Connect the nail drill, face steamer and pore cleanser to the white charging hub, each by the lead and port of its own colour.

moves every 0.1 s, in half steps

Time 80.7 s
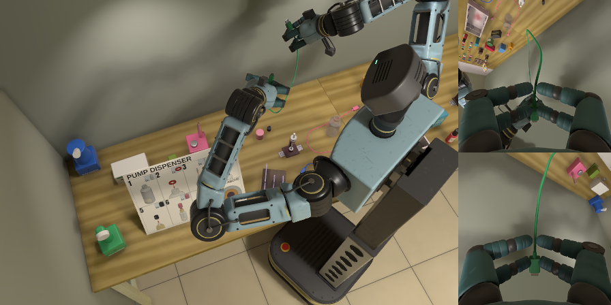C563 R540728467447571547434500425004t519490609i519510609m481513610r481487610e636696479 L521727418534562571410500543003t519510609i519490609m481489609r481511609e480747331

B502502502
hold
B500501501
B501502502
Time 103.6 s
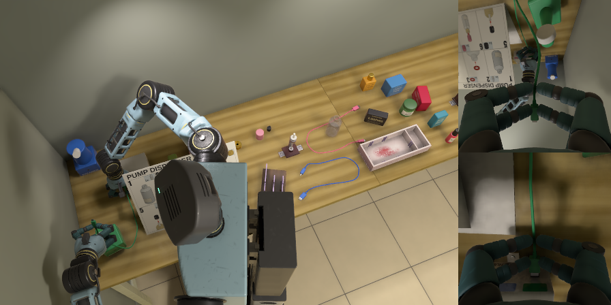C563 R390862398504599490407500464004t519490609i519510609m481513610r481487610e437756432 L390798341488562577401500485003t519510609i519490609m481489609r481511609e428780230

hold
R503498499
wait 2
R503500499
R502502501
R501502503
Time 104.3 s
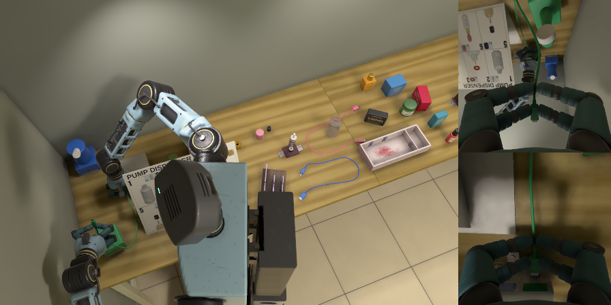C563 R390862398504599490407500464004t519490609i519510609m481513610r481487610e437756432 L390798341488562577401500485003t519510609i519490609m481489609r481511609e428780230

R500500504
R498498506
R499498508
R498498510
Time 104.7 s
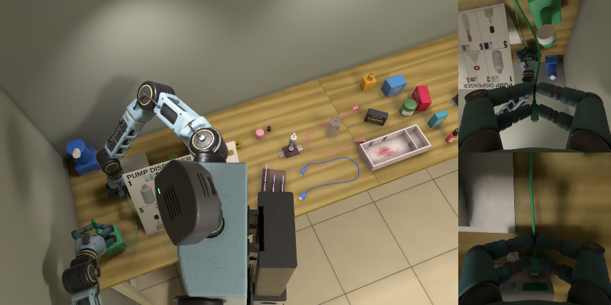C563 R389862398504599490407500464004t519490609i519510609m481513610r481487610e437756432 L390798341488562577401500485003t519510609i519490609m481489609r481511609e428780230

R497498512
R496500514
R496500516
R494500519
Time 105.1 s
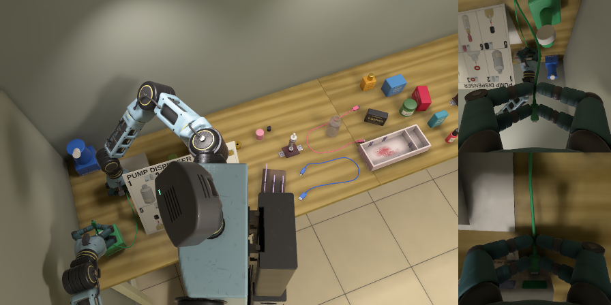C563 R389862399504599490407500464004t519490609i519510609m481513610r481487610e437757432 L390798341488562578401500485003t519510609i519490609m481489609r481511609e428780230

R494500519
hold
R497502518
hold
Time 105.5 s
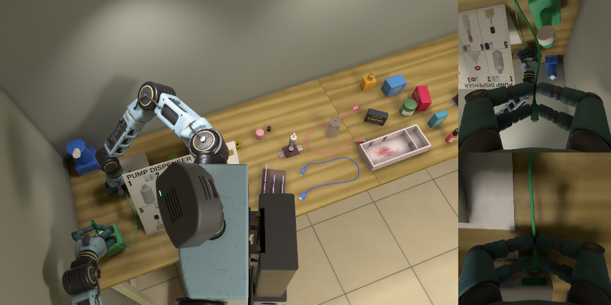C563 R389862400503600491407500464004t519490609i519510609m481513610r481487610e437757432 L391798340488562578401500485003t519510609i519490609m481489609r481511609e428780230

hold
hold
hold
hold
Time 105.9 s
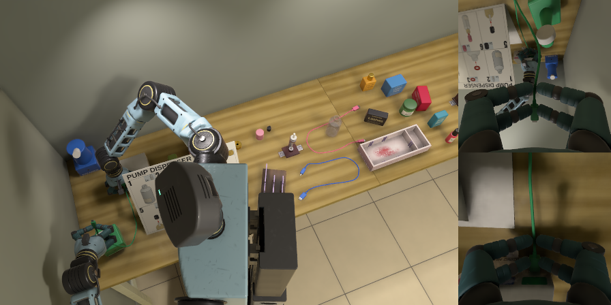C563 R388862400503600491407500464004t519490609i519510609m481513610r481487610e437757433 L390798341488562578401500485003t519510609i519490609m481489609r481511609e428780230

R498500514
R497500518
hold
hold
hold
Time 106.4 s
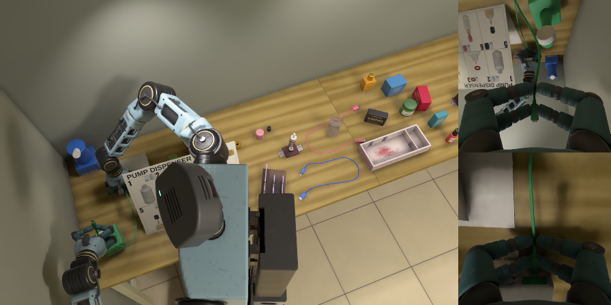C563 R388862400504599491407500464004t519490609i519510609m481513610r481487611e437757433 L390798340488562578401500485003t519510609i519490609m481489609r481511609e428780230

hold
R499500508
R503500499
R505500493
R507500488
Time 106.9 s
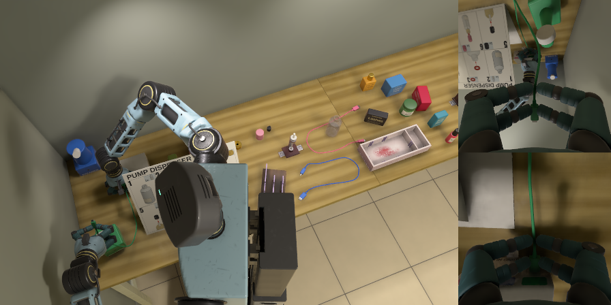C563 R388862400503600491407500464004t519490609i519510609m481513610r481487610e437757433 L390798341488562578401500485003t519510609i519490609m481489609r481511609e428780230

hold
hold
hold
L504498495
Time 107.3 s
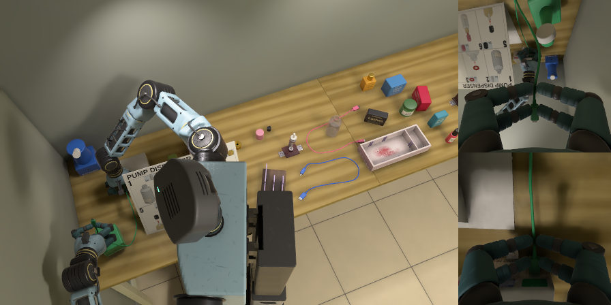C563 R389862400503599490407500464004t519490609i519510609m481513610r481487610e438757433 L390799342488562577401500485003t519510609i519490609m481489609r481511609e428780230

R506498492
hold
hold
hold
Rt500494500i500507500m500481477r500519477
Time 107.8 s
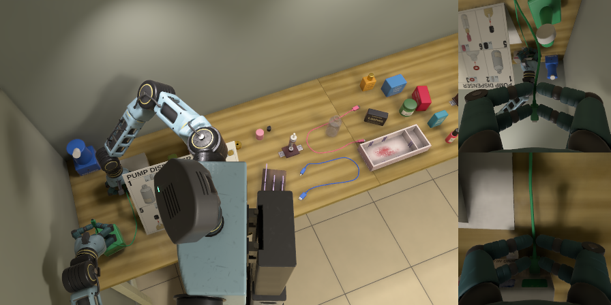C563 R389862400504599490407500464004t519490609i519510609m481513610r481487610e438757433 L390799342488562577401500485003t519510609i519490609m481489609r481511609e428780230

Rt500488500i500513500m500487480r500513480
Rm500489481r500511481
Rm500490484r500510484
Rt500497500i500503500m500491487r500509487
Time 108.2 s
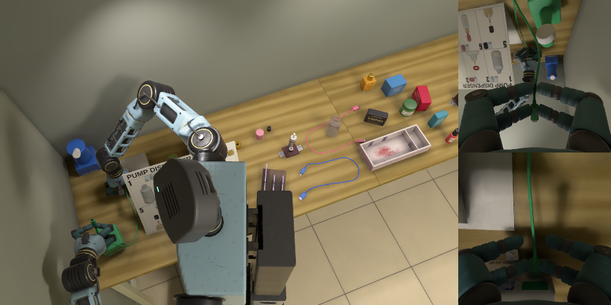C563 R389863400504599490407500464027t519478609i519522609m481514604r481487604e437757433 L390799342488562577401501485003t519510609i519490609m481489609r481511609e428780230

Rm500492490r500508490
R506490492m500493491r500506492 L506500496499500502500
R505480489m500494493r500505493e494488498 L509508495494498500500
R505466487m500495494r500504495 L511518494486492496500
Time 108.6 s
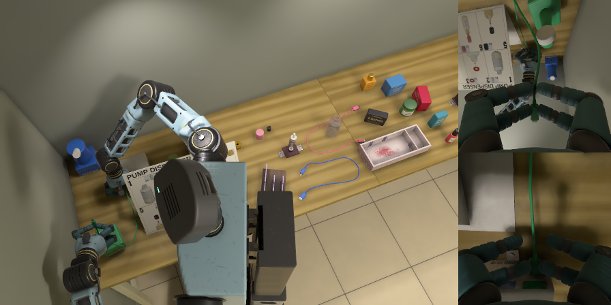C563 R389862399504599490407500464028t519478609i519522609m481512602r481488602e438756433 L391799341488564576401500484003t519510609i519490609m481489609r481511609e428780230

R504454491m500498497r500500499 L518540494473484491500
R502442494500500500500m500506504r500493505 L523562497460476487500
R493428506498498499500m500509506r500490506 L529588493447468482500
R480416516496498498500m500510506r500491506 L533608488437464480500
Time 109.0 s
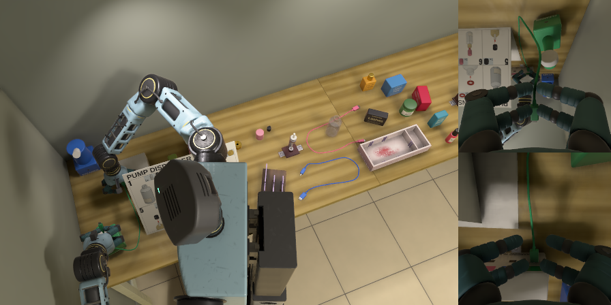C563 R389852398503599490407499464028t519478609i519522609m481516606r481483606e439752435 L394810340485579559404503472003t519510609i519490609m481489609r481511609e426780234

R460402518498494499500m500507504r500494504 L531624478431464477500
R440392509499492502500t500505500i500495500m500497502r500503502e494464500 L524634469428468476500
R422396489496490509500m500496501r500504501e484468491 L513640458432474476500
R416412462486492518500t500505500i500495500r500505500e481476488 L504642450438482476500
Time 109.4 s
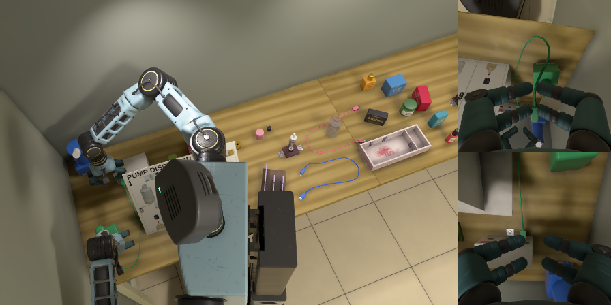C563 R379837400502599488408497460021t519482609i519519609m481517609r481483609e440747436 L397832335490597524411502455003t519510609i519490609m481489609r481511609e422782246

R429456431470490531500t500505500i500495500m500495501r500505500e493500495 L497638445447488477500
R450502407454486541500t500505500i500495500m500495500r500505500e506524502 L492630447455492479500
R477548395446478546500t500505500i500495500m500495500r500505500e512554503 L492618462466496483500
R496572392442472549500t500505500i500495500m500496500r500504500e517572501 L490604478476498490500
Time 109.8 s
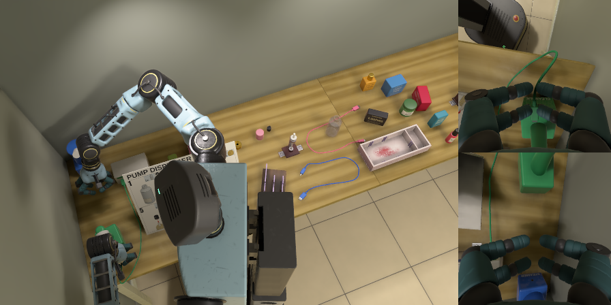C563 R371837385485592465415469456010t519487609i519513609m481512609r481488609e440749436 L396853327501600500413501451003t519510609i519490609m481489609r481511609e422786255

R508584399445468548500t500502499i500498499m500497499r500502499e519590495 L492582494m500522478
R514586410450470546500t500505496i500492495m500492495r500508495e523602488 L492560503
R513578427459476539500t500502498i500497498m500497498r500503498e520598483 L496536505498500499500
R510566439470484531500t500505497i500493496m500494496r500507496
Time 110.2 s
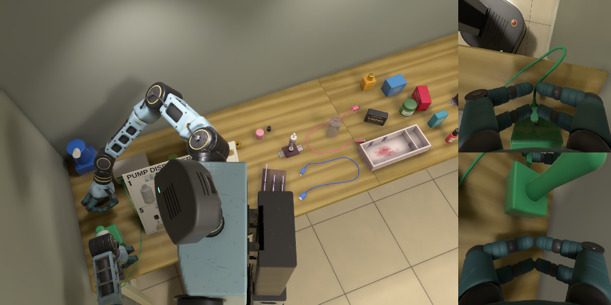C563 R372849371474575439433440456000t519491607i519508606m481507606r481493606e442763434 L395862327503600496413500451003t519510609i519490609m481489609r481511609e424787262

R505556452481490520500t500499503i500502503m500503503r500497503
R502550460488494512500
R498546464
R496542468
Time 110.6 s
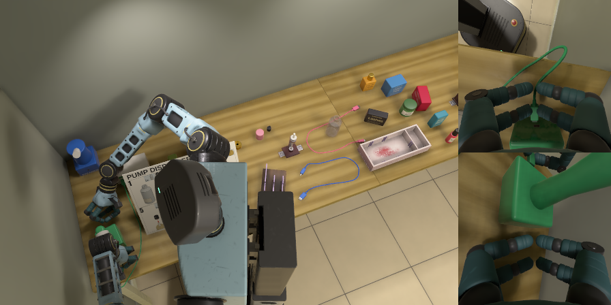C563 R371857364471569433439433458003t519491609i519509609m481509609r481490609e443773430 L395863328503600496413500451003t519510609i519490609m481489609r481511609e424787262

R499532471
R504520476t500499500
hold
R504504491
